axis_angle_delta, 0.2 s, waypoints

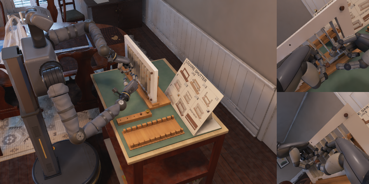R 522 -126 206, 18 98 3, 89 -17 42, 22, tips 15 28 125, 23 65 125, 6 65 125, -10 40 66, -21 39 59. L 533 -77 198, 16 -11 -98, -98 12 -17, 0, tips 18 -36 106, 20 -52 108, 6 -44 64, -10 -42 57, -22 -42 52. Base. Camera 47 -1435 1191, 30 72 -63, 92 -39 -1

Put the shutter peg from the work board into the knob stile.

right position: -0.1 0.5 -0.4; rotation: 0.97 -0.15 -0.21 4.2; gripper: 2.2; thumb: 0.0 0.0 0.0; index: 0.0 0.0 0.0; ring: 0.0 0.0 0.0; little: 0.1 -0.1 -0.1
left position: 0.0 0.0 0.0; gripper: 0.0; thumb: 0.0 -0.3 -0.2; index: 0.0 0.3 -0.2; middle: 0.0 0.0 0.1; ring: 0.0 0.0 0.0; little: 0.0 0.0 0.0
base: 0.0 0.0 0.0
